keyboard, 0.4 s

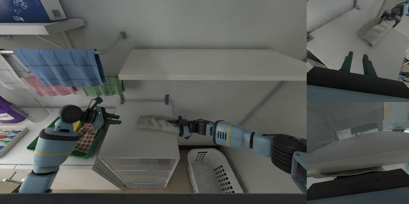R 73 502 344, -100 0 9, -9 1 -100, 37. L -193 450 342, 66 66 35, 47 0 -88, 29. Base. Head 0 43. Camera 1398, 0 68 73, 100 0 0

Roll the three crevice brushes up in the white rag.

R> x9
